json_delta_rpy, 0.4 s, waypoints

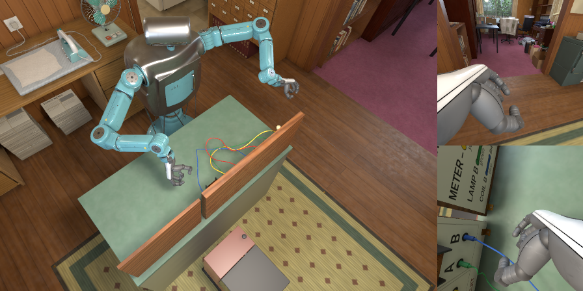R 616 -321 158, 67 55 -50, -5 -64 -76, 30, tips 16 16 107, 16 78 107, 6 43 74. L 625 441 160, 70 6 -71, 7 -100 -1, 14, tips 17 -26 107, 17 -68 108, 6 -43 75. Base. Camera 1045 -599 1294, -35 38 -86, 68 73 4

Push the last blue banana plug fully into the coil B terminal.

{"right": {"position": {"x": -71.8, "y": -5.5, "z": 28.2}, "rotation": {"roll": 0.2, "pitch": 0.4, "yaw": 0.4}, "thumb": {"thumb_x": -0.4, "thumb_y": -0.1, "thumb_z": -0.3}, "index": {"index_x": 0.0, "index_y": 0.1, "index_z": -0.1}, "middle": {"middle_x": 0.0, "middle_y": 0.2, "middle_z": 0.6}}, "left": {"position": {"x": 0.0, "y": 0.1, "z": 0.1}, "thumb": {"thumb_x": 0.0, "thumb_y": 0.4, "thumb_z": 0.0}, "index": {"index_x": 0.0, "index_y": 0.2, "index_z": -0.1}, "middle": {"middle_x": 0.0, "middle_y": -0.3, "middle_z": -0.6}}, "base": {"forward": 0.1, "left": 0.0, "turn_left": 0.0}}
